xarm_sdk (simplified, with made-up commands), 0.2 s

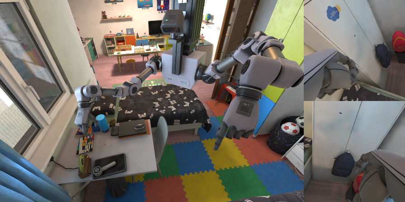R 750 -193 587, -6 25 -97, 93 37 4, 39, tips 15 9 117, 24 83 118, 5 44 74, -11 40 66, -27 38 60. L 593 425 801, 0 0 -100, -100 0 0, 0, tips 32 -78 95, 26 -107 124, 5 -40 64, -11 -38 59, -27 -36 55. Base. Camera 955 409 1178, -63 -48 -61, -58 81 -5
right.set_servo_cartesian([749.8, -192.8, 586.6, 177.7, -14.9, 112.3])
right.set_gripper_position(344)
right.move_thumb(15.3, 9.3, 116.6)
right.move_index(24.0, 82.9, 118.1)
right.move_middle(5.0, 43.6, 74.5)
right.move_ring(-11.3, 40.3, 66.1)
right.move_little(-27.1, 37.7, 59.5)
left.set_servo_cartesian([592.8, 424.5, 800.8, 180.0, 0.0, -90.0])
left.set_gripper_position(0)
left.move_thumb(32.4, -78.2, 94.6)
left.move_index(26.1, -106.7, 123.9)
left.move_middle(5.0, -40.0, 64.0)
left.move_ring(-11.2, -37.6, 58.7)
left.move_little(-26.8, -35.9, 54.7)
base.move(0.0, 0.0, 0.0)

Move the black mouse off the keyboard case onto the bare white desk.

right.set_servo_cartesian([745.0, -209.2, 535.6, 177.5, -14.4, 112.9])
right.set_gripper_position(346)
right.move_thumb(15.4, 8.9, 116.8)
right.move_index(23.8, 83.0, 118.1)
right.move_middle(5.0, 43.6, 75.1)
right.move_ring(-11.3, 40.8, 65.9)
right.move_little(-27.1, 37.7, 60.1)
left.set_servo_cartesian([592.8, 424.5, 800.6, 180.0, 0.0, -90.0])
left.move_thumb(32.2, -78.0, 94.7)
left.move_index(26.5, -110.0, 122.1)
left.move_middle(5.0, -40.1, 63.9)
left.move_ring(-11.0, -37.1, 58.8)
left.move_little(-26.5, -35.8, 54.9)
base.move(-0.2, 0.0, 0.0)
